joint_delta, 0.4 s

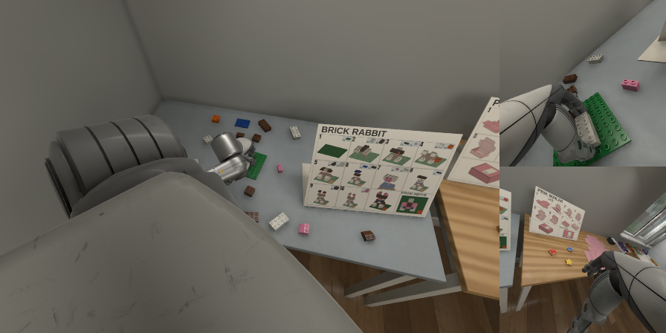R joints 23 46 -4 125 40 -100 34, 587 -384 354, 0 0 -100, 100 -2 0, 104, tips 9 -10 133, 25 112 135, 7 113 135, -11 113 131. L joints -21 27 0 111 2 -59 44, 392 508 28, 1 -1 -100, -83 -55 0, 57, tips 12 -12 134, 26 -84 135, 8 -85 135, -11 -46 60. Torso joints 830. Base. Head 55 55. Camera 92 56 768, 33 47 -82, 82 -57 0

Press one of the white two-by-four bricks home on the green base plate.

R504500498499500497502500 L501503494490501506505485t505451486i497524495m499523494r500500500 T499 B500500500
